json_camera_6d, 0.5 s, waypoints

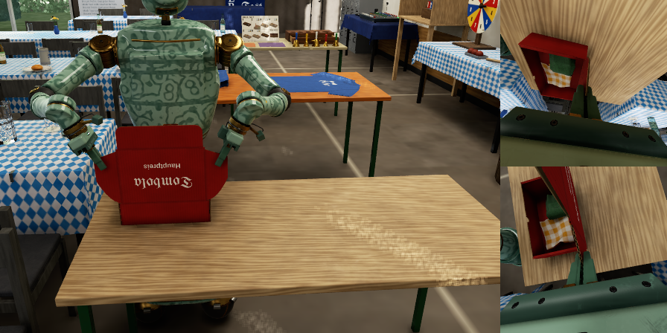R -464 -4 1452, 47 79 38, 8 39 -92, 2. L -100 -15 1482, -47 82 31, 8 39 -92, 3. Base. Camera 1582, 0 -92 -40
{"right": {"position": [-0.464, -0.004, 1.452], "rotation": [0.879, -0.461, -0.121, 0.081, 0.394, -0.915], "gripper": 0.002}, "left": {"position": [-0.100, -0.015, 1.482], "rotation": [0.878, 0.410, 0.249, 0.078, 0.389, -0.918], "gripper": 0.003}, "base": [0.000, 0.000, 0.000]}

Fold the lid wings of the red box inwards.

{"right": {"position": [-0.463, -0.008, 1.461], "rotation": [0.873, -0.386, -0.297, -0.140, 0.385, -0.912], "gripper": 0.000}, "left": {"position": [-0.102, -0.019, 1.491], "rotation": [0.844, 0.335, 0.420, 0.288, 0.378, -0.880], "gripper": 0.000}, "base": [0.000, 0.000, 0.000]}
